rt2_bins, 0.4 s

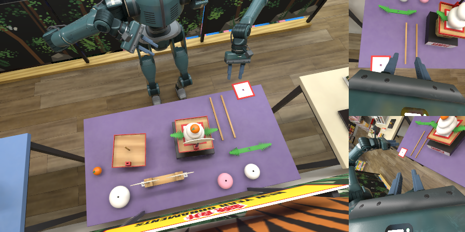R 390 -106 390, 30 71 -63, 62 -65 -44, 26. L 532 253 220, 56 -15 -82, -26 -97 0, 44. Base. Camera 936 -161 1020, -34 8 -94, 29 96 -3

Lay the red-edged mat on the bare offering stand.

0 128 128 128 128 128 128 196 128 128 128 128 128 128 153 127 149 121
